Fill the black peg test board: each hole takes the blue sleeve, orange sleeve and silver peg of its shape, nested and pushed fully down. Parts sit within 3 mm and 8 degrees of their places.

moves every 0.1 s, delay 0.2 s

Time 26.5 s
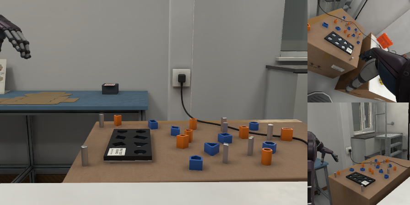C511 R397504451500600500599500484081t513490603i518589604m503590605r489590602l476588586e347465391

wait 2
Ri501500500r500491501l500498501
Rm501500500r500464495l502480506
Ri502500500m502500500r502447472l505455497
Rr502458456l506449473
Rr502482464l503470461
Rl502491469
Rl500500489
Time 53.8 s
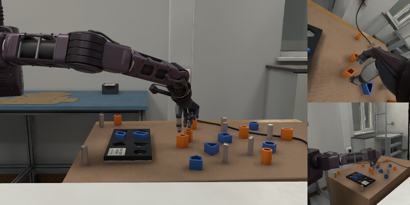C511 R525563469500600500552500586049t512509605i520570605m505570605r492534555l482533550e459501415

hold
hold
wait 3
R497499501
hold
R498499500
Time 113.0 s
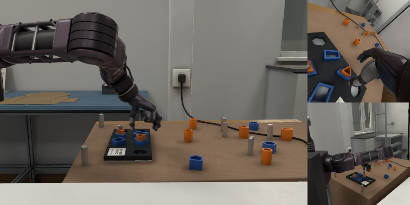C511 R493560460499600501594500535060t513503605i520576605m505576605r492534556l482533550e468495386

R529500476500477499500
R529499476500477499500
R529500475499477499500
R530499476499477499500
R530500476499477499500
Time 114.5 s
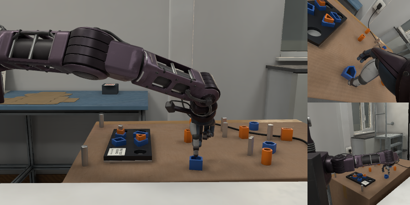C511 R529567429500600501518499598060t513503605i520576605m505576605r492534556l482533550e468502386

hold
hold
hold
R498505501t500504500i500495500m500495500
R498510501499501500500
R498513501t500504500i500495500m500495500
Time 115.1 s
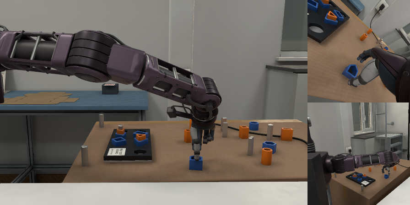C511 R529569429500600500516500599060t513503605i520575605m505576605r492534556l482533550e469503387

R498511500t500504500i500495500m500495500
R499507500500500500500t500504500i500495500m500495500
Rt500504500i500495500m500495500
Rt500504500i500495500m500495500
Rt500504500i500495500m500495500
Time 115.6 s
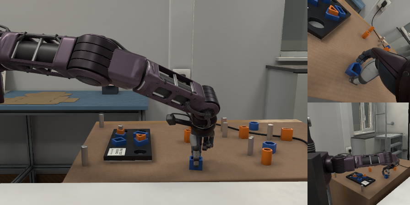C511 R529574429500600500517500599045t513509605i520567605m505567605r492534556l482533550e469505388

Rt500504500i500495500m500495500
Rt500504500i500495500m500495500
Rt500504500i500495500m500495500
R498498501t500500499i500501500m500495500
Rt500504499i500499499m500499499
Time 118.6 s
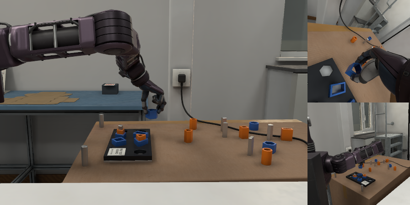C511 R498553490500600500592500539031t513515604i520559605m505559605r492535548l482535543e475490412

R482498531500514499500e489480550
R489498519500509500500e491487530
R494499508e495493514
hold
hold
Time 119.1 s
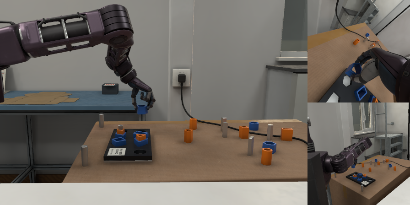C511 R489553506500600499599500517031t513515604i520559605m505559605r492535548l482535543e473484438

hold
hold
B500503496
B501509490
B502516482
B503523475
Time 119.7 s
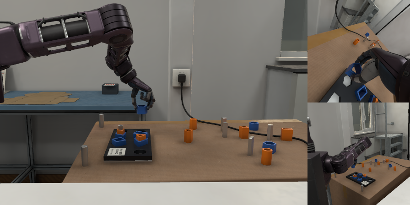C511 R490553505499600500599501516031t513515604i520559605m505559605r492535548l482535543e472483439

B503529467
B504536460
B505541453
B507547447
B508552441
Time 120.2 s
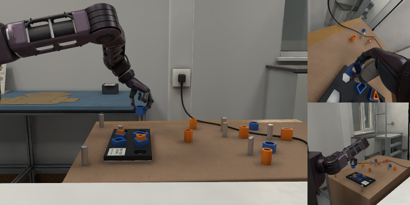C511 R488553502499600500600501505031t513515604i520559605m505559605r492535548l482535543e464483438

B508557435
B509561430
B510565426
B511569422
B512572419
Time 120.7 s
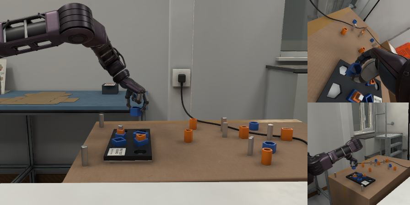C511 R484553496499600500598501483031t513515604i520559605m505559605r492535548l482535543e447483439

B513575415
B513574415
B512575414
B513576413
B513577412
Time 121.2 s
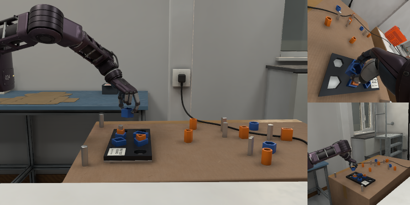C511 R477553490499600500589500455031t513515604i520559605m505559605r492535548l482535543e425483446

B513576413
B512575415
B512573417
B512571419
B511566425
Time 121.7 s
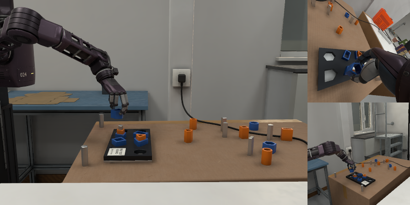C511 R468553486499600500571501430031t513515604i520559605m505559605r492535548l482535543e405483459

B509563429
B508559433
B508555437
B507550443
B506545449
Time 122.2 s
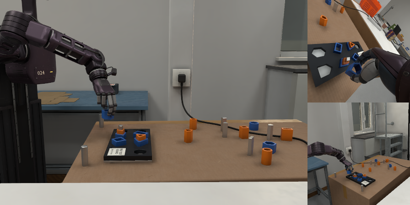C511 R459553485499600500551501414031t513515604i520559605m505559605r492535548l482535543e392483475

B505539456
B504533463
B503526471
B502520478
B502513486
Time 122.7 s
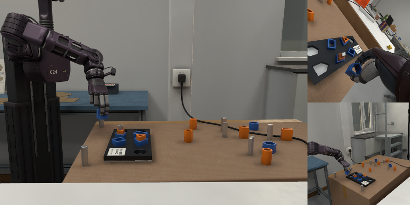C511 R454553485499600500536501407031t513515604i520559605m505559605r492535548l482535543e385483488

B501506493
hold
hold
hold
hold
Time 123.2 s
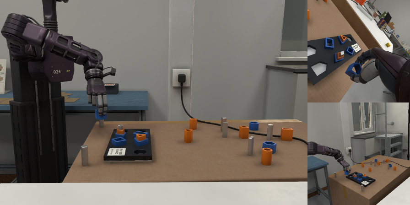C511 R453553485499600500533501405031t513515604i520559605m505559605r492535548l482535543e384483491

hold
R509499508500503500500e513497507
R519500515500507500500e529493517
R533503525500512500500e547492530
R540508530499516500500e555499538
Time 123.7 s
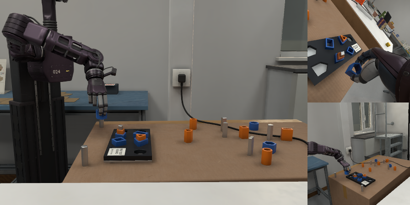C511 R455553486500600501531501405031t513515604i520559605m505559605r492535548l482535543e385483492

R537520528499517500500e552514537
R526532521499516500500
R513533511500512499500
R505527505500507499500
R501514502
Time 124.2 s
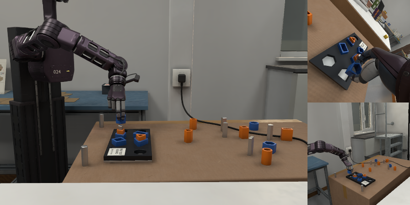C511 R470562497499600500507500400031t513515604i520559605m505559605r492535548l482535543e407486506

R499506501
R500500501499500500500
hold
hold
hold
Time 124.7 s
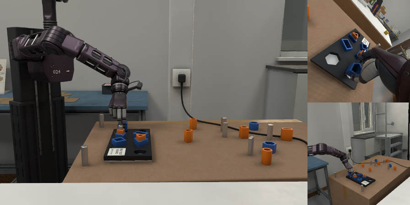C511 R471567497500600500503500400031t513515604i520559605m505559605r492535548l482535543e411492508

R498500502500500498500
R497502502500499497500
R498504502
R499505501
R500505501
R500506501
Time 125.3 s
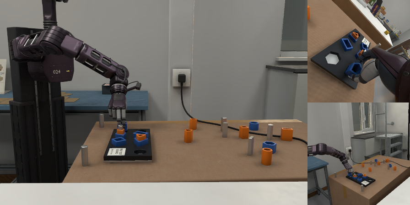C511 R470568497502600500503500400031t513515604i520559605m505559605r492535548l482535543e410492507

R499508502
R500510502
R500506501
R500502501
hold
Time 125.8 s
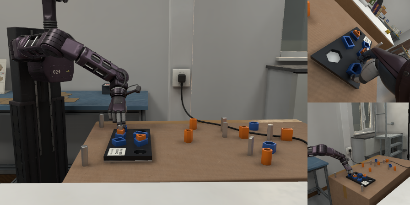C511 R470572497502600500503500400031t512515604i520559605m505559605r492535548l482535543e411494508

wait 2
Rt501506499m500497499
Rt500502500i500499500m500499500
Rt500499500i500501500m500501500
Rt500497500i500503500m500503500
Rt500495500i500505500m500505500
Rt500489500i500514500m500516500r500499503l500500502
Rt500493500i500511500m500518500l500499503
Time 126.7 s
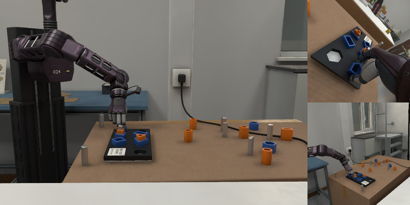C511 R470572497502600500503500400036t512513604i520561605m505560605r492535548l482535543e411495508

Rm500516499
Rm500513499r500500502l501498503
hold
R499499498r500500502l500499502
R498490498499501500500
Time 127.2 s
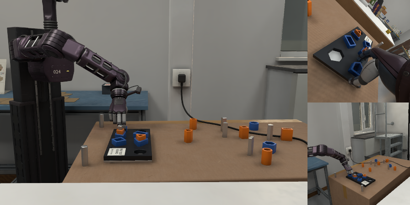C511 R471572498502600500504500400056t512505604i520573605m506574605r492534552l482533547e411495508

R498478497r500500502l500500501e495483498
R495464493500504498500m499507500l500500501e492475495
R491456489500506497500m499501500r500500502e485468492
R482459479500507496500m500495501e478465488
R474467468500507496500m500493501e471469483
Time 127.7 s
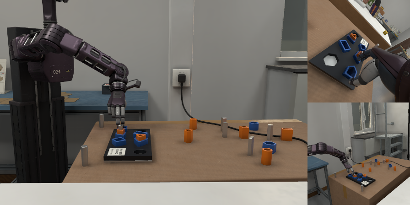C511 R470564496503600499501499400060t512505604i520573605m505581604r492534554l482532549e410490507

R467481459500508496500e466480478
R464492455500508496500m500497500e465491476
R464498455500508497500e463498476
R464499454500508497500e462504476
R463499454499508496500e461505478
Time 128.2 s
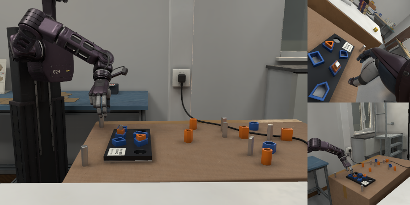C511 R456553479510599498489499401057t512505604i520573605m505574605r492534555l482532549e396478499

R464500455499507496500e463506481
R466500459499507496500e467504485
R470499463499506497500
R477499472499505498500
R484499480499503499500
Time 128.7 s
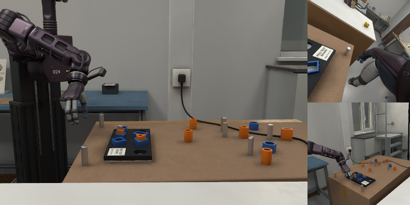C511 R440553459516599496477500403056t512505604i520573605m505574605r492534555l482532549e379480490

R492499490499502499500
hold
hold
hold
B500500501
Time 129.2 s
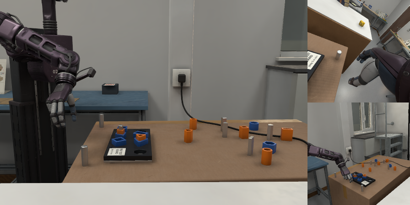C511 R434553451518598495473500404056t512505604i520573605m505574605r492534555l482532549e372481487

B504504508
B510510521
R502500502 B517518536
B523524550
B528531562
B531535570
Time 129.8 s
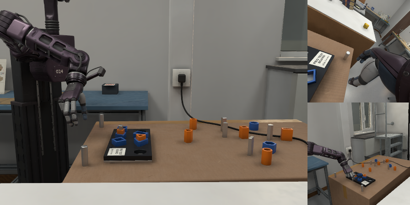C511 R446553456518598496478500402056t512505604i520573605m505574605r492534555l482532549e383481489

B533538576
B534538578
B533538576
B531535570
B528531562
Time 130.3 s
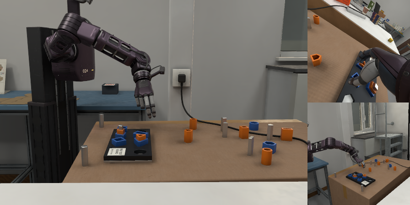C511 R504553487518598500503500400056t512505604i520573605m505574605r492534555l482532549e434481503

B522524550
B516517536
B510510521
B507504511
B514503518
